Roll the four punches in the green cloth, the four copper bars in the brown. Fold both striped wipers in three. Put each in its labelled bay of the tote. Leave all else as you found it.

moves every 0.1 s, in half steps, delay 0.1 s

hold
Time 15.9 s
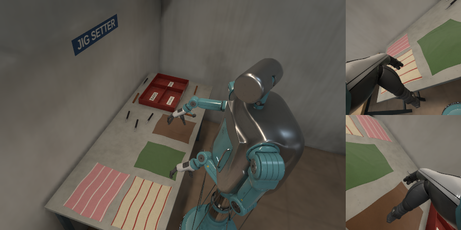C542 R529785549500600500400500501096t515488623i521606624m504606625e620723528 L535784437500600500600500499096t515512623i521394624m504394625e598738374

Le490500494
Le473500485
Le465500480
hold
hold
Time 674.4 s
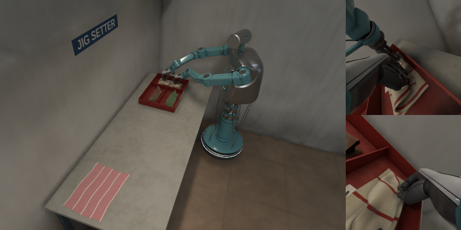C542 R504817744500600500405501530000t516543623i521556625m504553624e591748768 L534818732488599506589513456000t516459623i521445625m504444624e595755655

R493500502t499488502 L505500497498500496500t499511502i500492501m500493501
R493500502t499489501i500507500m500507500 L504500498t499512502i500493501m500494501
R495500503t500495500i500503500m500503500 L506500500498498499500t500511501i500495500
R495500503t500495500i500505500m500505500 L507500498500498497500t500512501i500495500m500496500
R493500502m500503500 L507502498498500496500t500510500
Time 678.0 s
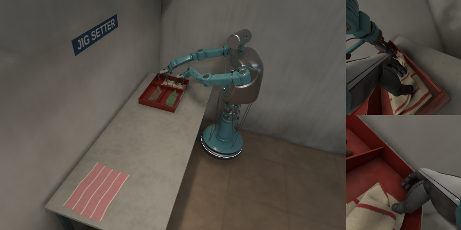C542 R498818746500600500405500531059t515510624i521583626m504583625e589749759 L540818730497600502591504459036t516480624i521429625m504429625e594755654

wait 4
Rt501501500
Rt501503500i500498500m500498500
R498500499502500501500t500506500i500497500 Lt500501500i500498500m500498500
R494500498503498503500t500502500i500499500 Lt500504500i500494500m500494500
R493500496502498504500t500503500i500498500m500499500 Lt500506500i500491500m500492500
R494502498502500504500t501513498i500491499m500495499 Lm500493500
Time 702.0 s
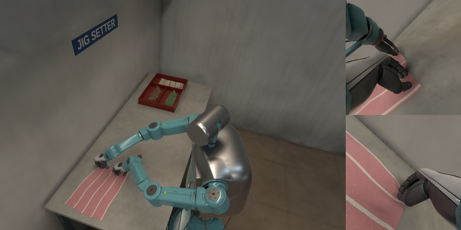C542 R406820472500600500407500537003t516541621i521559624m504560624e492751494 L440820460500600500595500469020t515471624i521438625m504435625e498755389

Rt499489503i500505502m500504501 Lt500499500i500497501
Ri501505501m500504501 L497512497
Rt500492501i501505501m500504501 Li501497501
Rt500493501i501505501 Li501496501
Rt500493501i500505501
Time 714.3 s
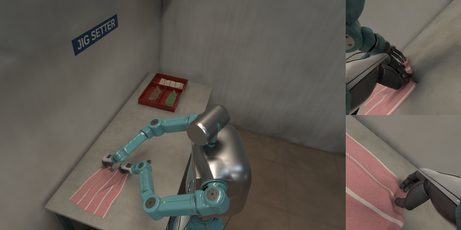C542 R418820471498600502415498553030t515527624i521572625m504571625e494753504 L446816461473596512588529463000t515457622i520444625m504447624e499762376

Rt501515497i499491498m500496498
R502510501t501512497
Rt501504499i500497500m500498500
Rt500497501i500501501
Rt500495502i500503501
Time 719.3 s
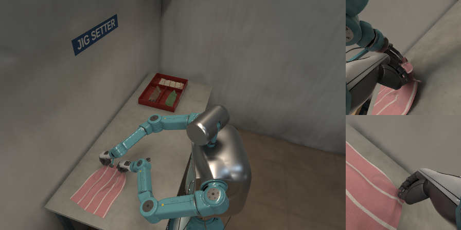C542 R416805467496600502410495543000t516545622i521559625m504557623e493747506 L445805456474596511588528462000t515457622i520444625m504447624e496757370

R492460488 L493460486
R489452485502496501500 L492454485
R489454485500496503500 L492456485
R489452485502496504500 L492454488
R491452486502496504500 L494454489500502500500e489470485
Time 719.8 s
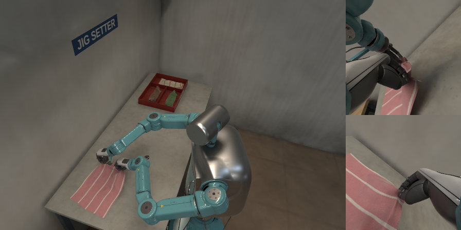C542 R414795464493600502409493540000t516545622i521559625m504557623e491742506 L443794453474596511588528462000t515457622i520444625m504447624e494752367

R491450486500496503500 L492454488
R492452488500496503500 L492454488
R492452491 L492452488
R492452491502498504500 L492452491502500501500
R491450489502496504500e495470493 L494452492
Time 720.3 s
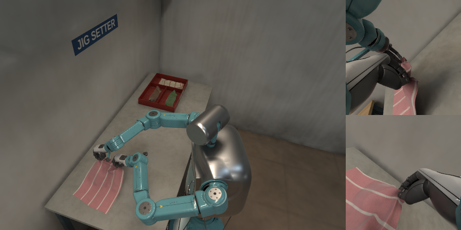C542 R411782461491600503408490538000t516545622i521559625m504557623e490737504 L441782450474596511588528462000t515457622i520444625m504447624e492745363

R492450491502496504500 L494452492500502503500
R492450491502498504500 L492450491
R494452492502498504500 L492452491500502503500e495472488
R492450491502496504500 L492450491502500504500e495470488
R492450491502496504500 L492450491502500504500
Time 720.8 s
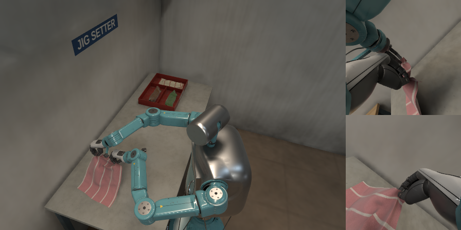C542 R409769459487599504407486535000t516545622i521559625m504557623e489730502 L439769447472595512587531461000t515457622i520444625m504447624e491739360

R494450492503498505500 L492450493502500504500
R494452495503498505500 L492452493502502504500
R494450498500498506500 L494452495503502505500
R494450498500498506500 L493450496
R496450499503498505500 L496450499502500504500
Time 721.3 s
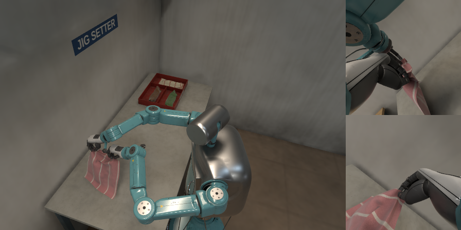C542 R407756457482598505407481532000t516545622i521559625m504557623e488724501 L438756446468594515585535461000t515457622i520444625m504447624e490733358

R496450499503498505500e501470496 L496450502502500504500e497470500
R497450500502498504500e501468498 L496450502503500505500
R499450502500498506500 L496450502
R499450504502500507500 L497450503502500504500
R499448504502500507500 L499450504502500504500
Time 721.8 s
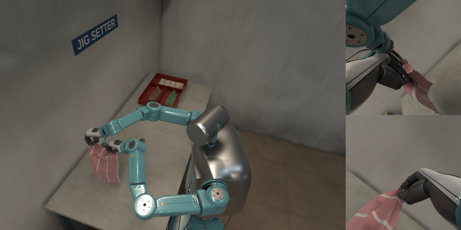C542 R406744457478597507408477530000t516545622i521559625m504557623e489718500 L436744446465592516584539462000t515457622i520444625m504447624e489726358

R499450504503500505500 L499450504502500507500
R499450507503498505500 L499448507
R501452508502498507500 L501450508502500504500
R501452508 L499452510503500505500
R500464506502500504500 L499466507
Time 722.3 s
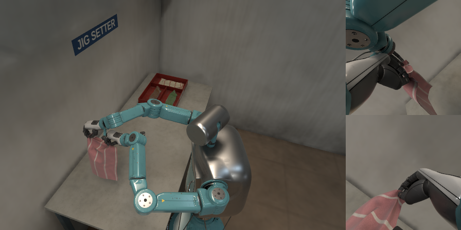C542 R406730459472596509409470529000t516545621i521559625m504557623e489712501 L436730448461590518582543462000t515457622i520444625m504447624e489720361

R500478503i499487495 L500478503
R500490503 L500490500
hold
hold
hold
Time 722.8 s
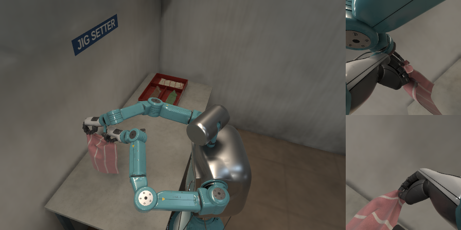C542 R406726460471595509409469529000t515546621i520558624m504557623e490710501 L436726449459590518581545463000t515457622i520444625m504447624e489718362

L500500500
hold
hold
Rt503515494m501496499
hold
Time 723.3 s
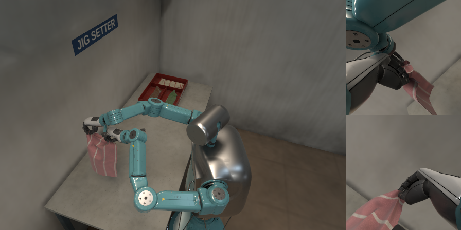C542 R406726460471595509409469529000t514545621i520558624m504557623e490710501 L436726449459590519581545463000t515457622i520444625m504447624e489718362

hold
hold
Rt503515493i500487495m500495498
hold
hold
hold
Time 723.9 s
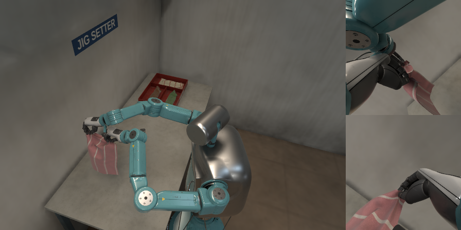C542 R406726460471595509409469529000t515546622i522558625m504557624e490710501 L436726449459590519581545463000t515457622i520444625m504447624e489718362

hold
hold
hold
hold
B499498500
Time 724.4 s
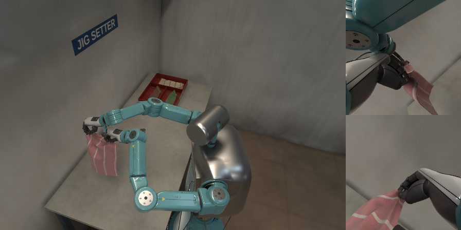C542 R406726460471595509409469529000t515546622i522558625m504557624e490710501 L436726449459590519581545463000t515457622i520444625m504447624e489718362

B498494500
B496489500
B494485500
B493481500
B492477500
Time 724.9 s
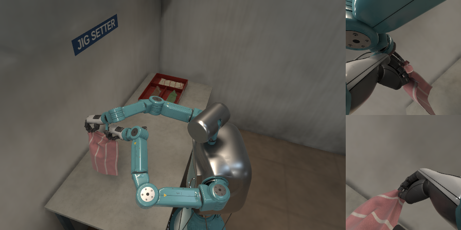C542 R408726465471595509409469529000t515546622i522558625m504557624e491710505 L438726454459590519581545463000t515457622i520444625m504447624e491718366

B490473499
L500500503 B488469499
B487465500
B486462500
B485458499
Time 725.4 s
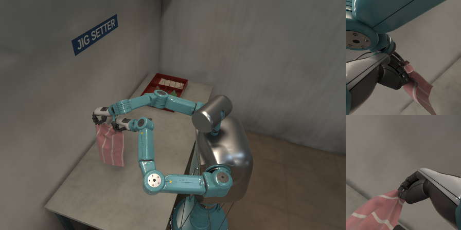C542 R414726482471595509409469529000t515546622i522558625m504557624e497710521 L444726471459589519581545462000t515457622i520444625m504447624e496718382

B484455499
B482452499
B481449499
B480446500
B479443500
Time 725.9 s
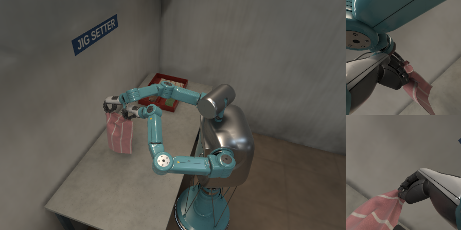C542 R424726509471595510410469529000t515546622i522558625m504557624e506710546 L453726498460589519581545462000t515457622i520444625m504447624e505718408

B478440499
B477438499
B477437499
B476435499
B475433499
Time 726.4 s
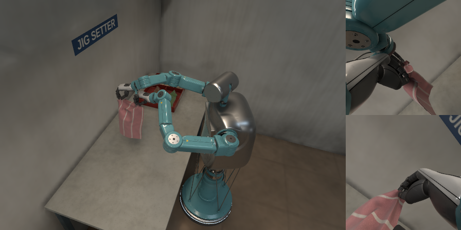C542 R436726543471595510410469530000t515546622i522558625m504557624e519710580 L466726532460589519581545462000t515457622i520444625m504447624e517718441

B475432499
B475432499
B474431499
B474430499
B474430499
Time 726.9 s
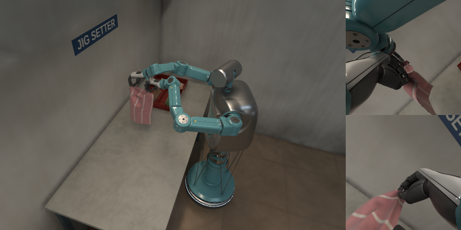C542 R450726581471595510410469530000t515546622i522558625m504557624e533710618 L479726570460590519581545462000t515457622i520444625m504447624e531718479

B474430499
B475430500
B475431500
B475432499
B475433499
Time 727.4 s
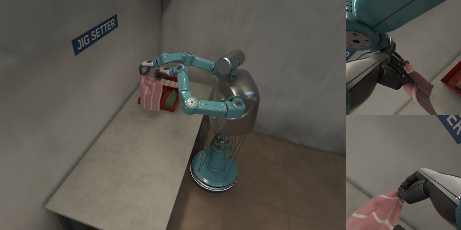C542 R464726621471595510410469530000t515546622i522558625m504557624e547710656 L494726609460590519581545461000t515457622i520444625m504447624e545718518

B476435499
B476436499
B477438499
B478440499
B479443499
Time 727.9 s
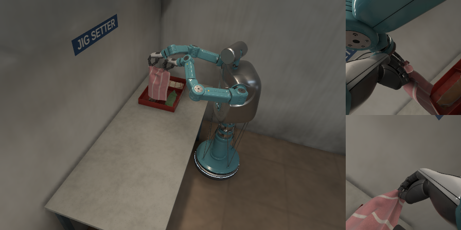C542 R478726657471595510410469530000t515546622i522558625m504557624e561710692 L507726645460589519581545461000t515457622i520444625m504447624e558718554

B480445499
B481448500
B482451500
B483454499
B484457499
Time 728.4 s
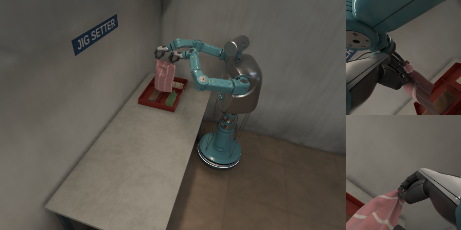C542 R488726686471595510410469531000t515546622i522558625m504557624e572710722 L518726674460590519581545461000t515457622i520444625m504447624e569718584

B485460500
B487464500
B488468499
B490472499
B491476500
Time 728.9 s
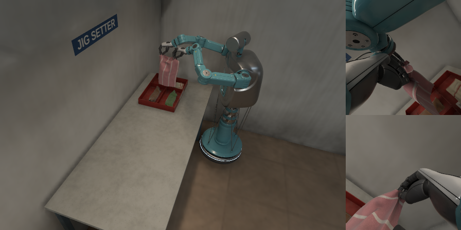C542 R496726706471595510410469531000t515546622i522558625m504557624e580710743 L526726695460590519580545461000t515457622i520444625m504447624e577718605

B493480500
B494485500
B496489500
B497493500
hold
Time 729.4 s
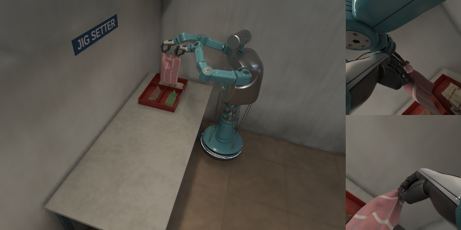C542 R500726715471595510410469531000t515546622i522558625m504557624e584710754 L529726703460589519580545461000t515457622i520444625m504447624e580718615

hold
hold
hold
hold
hold
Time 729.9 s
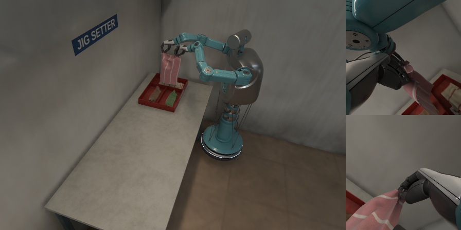C542 R500726715471595510410469531000t515546622i522558625m504557624e584710754 L529726704460590519580545461000t515457622i520444625m504447624e581718616

hold
hold
hold
hold
hold
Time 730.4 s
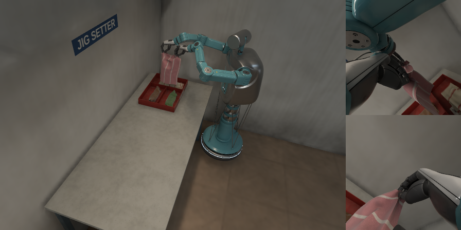C542 R500726715471595510410469531000t515546622i522558625m504557624e584710754 L529726704460590519580545461000t515457622i520444625m504447624e581718616

hold
hold
hold
hold
hold
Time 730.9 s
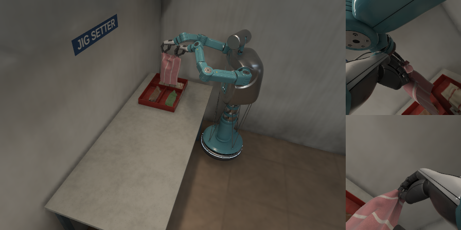C542 R500726715471595510410469531000t515546622i522558625m504557624e584710754 L529726704460590519580545461000t515457622i520444625m504447624e581718616

hold
hold
R499502502500498500500 L500500503
R499504504 L502502504
R499508507500494497500 L502504510498500499500
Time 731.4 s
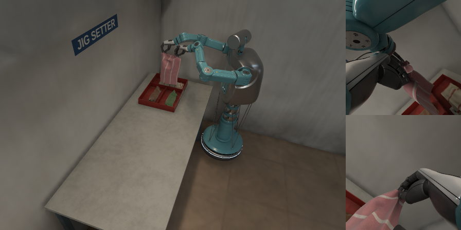C542 R500726716471595510410469530000t515546622i522557625m504556624e584710754 L529726704460589520580545461000t515457622i520444625m504447624e581718616

R499512510500492497500 L502506513498500496500
R498512511500490497500 L502506515498500496500
R497512513497490497500 L502508513
R497514513498490496500 L504508514498500499500
R498514511500490497500 L504508514498500496500
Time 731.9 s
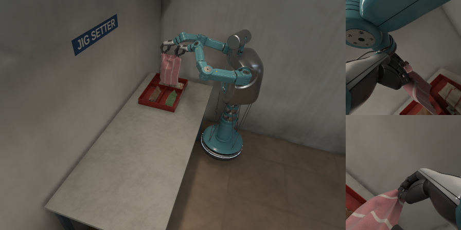C542 R499729718472596507407472524000t515546622i522557625m504556624e585712759 L530728707462591518581542460000t515457622i520444625m504447624e581718619

R498514511500492497500 L502506515498500496500
R496512510498492499500 L502506513498500496500
R498510509498492499500 L502504510
R498506506 L500502506
hold
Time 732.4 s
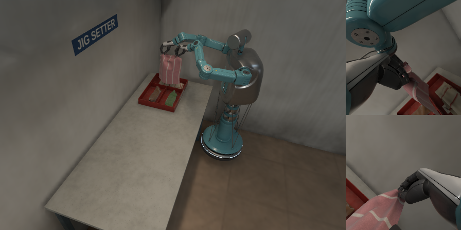C542 R499732721474596504405473517000t515546622i522557625m504556624e586714763 L531729710465592517583539460000t515457622i520444625m504447624e581718623

hold
hold
hold
hold
hold
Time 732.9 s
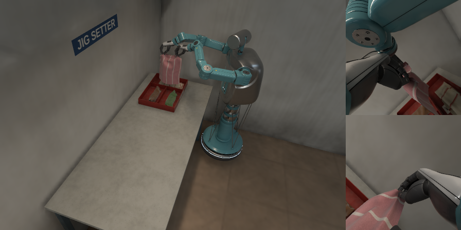C542 R498732721474596504405474517000t515546622i522557625m504556624e586714763 L531729710465592517583539460000t515457622i520444625m504447624e581718623

hold
hold
hold
hold
hold
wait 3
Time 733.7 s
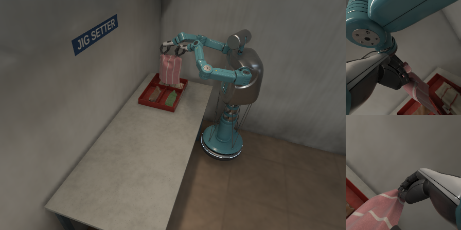C542 R498732721474596504405473517000t515546622i522557625m504556624e586714763 L531729710465592517583539460000t515457622i520444625m504447624e581718623

hold
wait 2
R502502504500500497500 L502504504
R503506508 L503508508
R504514514500502497500 L504514514500498500500
R505522515501502496500 L504520517
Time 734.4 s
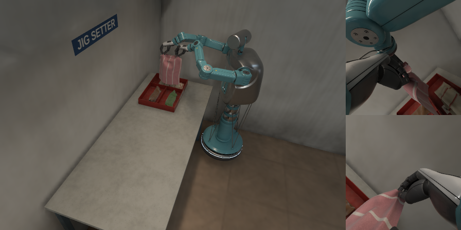C542 R499733722475597504405475517000t515546622i522557625m504556624e586715763 L531730711465592517583539460000t515457622i520444625m504447624e581718624

R505526512501502496500 L504528511498500499500
R502530507 L502530504
R499532502500500497500 L502530501498500499500
R500532500 L499532502500500497500
R502530504498500499500 L500532506500500497500
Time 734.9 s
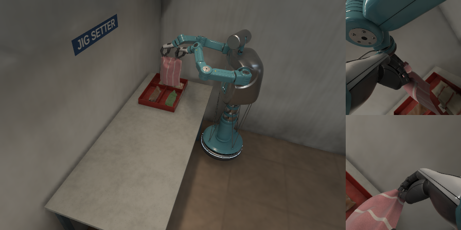C542 R500740724478597505404477518000t515546622i522557625m504556624e586718766 L532737713465592516583538460000t515457622i520444625m504447624e580721626

R503530508498500499500 L502530507
R505526515 L505526515498500499500e501504511
R506522521500500497500 L506522521498500499500
R506520524 L507520525498500499500
R507518525500500497500e509504521 L507520525
